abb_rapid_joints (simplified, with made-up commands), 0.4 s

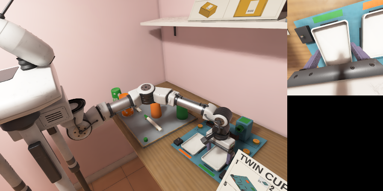R joints -1 97 102 70 -101 -82 -74, 762 -350 843, 0 0 -100, -10 100 0, 90. Torso joints 596. Base. Camera 271 -697 1508, 37 80 -48, 86 -48 -15
MoveAbsJ [-0.6,97.0,101.7,70.3,-100.9,-81.5,-73.8], v10, fine, tool0;
g_MoveTo 89.6;
Set_torso [595.9];
Set_base [0.0,0.0,0.0];

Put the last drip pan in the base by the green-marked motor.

MoveAbsJ [-0.5,96.3,101.9,70.3,-100.3,-81.0,-73.8], v30, fine, tool0;
g_MoveTo 87.6;
Set_base [0.1,-0.1,0.0];
